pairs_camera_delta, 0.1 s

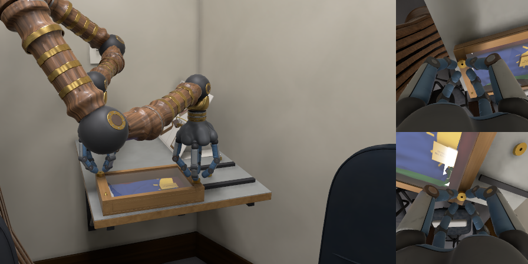R -5 133 1299, -1 96 28, 100 4 -9, 33, tips 0 -27 178, 26 -1 177, -1 26 177, -27 -1 178. L -333 118 1338, -1 96 29, 66 -21 72, 26, tips 0 25 177, 23 -7 176, -5 -21 176, -21 7 175. Base. Camera 587, 1 -96 -29

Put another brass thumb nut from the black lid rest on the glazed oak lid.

R: position x=+2 y=-27 z=-1 rotation rx=+0.1 ry=-5.3 rz=-1.5 grip=+3 thumb thumb_x=+0 thumb_y=-2 thumb_z=+1 index index_x=+3 index_y=+1 index_z=+1 middle middle_x=+1 middle_y=+2 middle_z=+1 ring ring_x=-1 ring_y=+1 ring_z=+0 | L: position x=+1 y=-28 z=-1 rotation rx=+0.1 ry=-3.9 rz=-1.1 grip=+5 thumb thumb_x=+0 thumb_y=+2 thumb_z=+1 index index_x=+4 index_y=+4 index_z=+1 middle middle_x=+3 middle_y=-5 middle_z=+1 ring ring_x=-4 ring_y=-4 ring_z=+2 | base forward=+0 left=+0 turn_left=+0.0
